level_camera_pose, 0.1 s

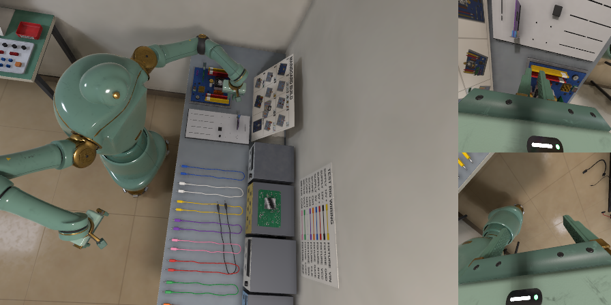R -345 1095 39, 0 100 0, -42 0 -91, 110. L 185 1217 708, -1 100 1, -100 -1 7, 14. Base. Camera 1371, 13 94 31, 99 -14 0
R414774260500600500458500409110 L546804427499600501400499507014 B500500500

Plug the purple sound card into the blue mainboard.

L554805415500600501400500507018
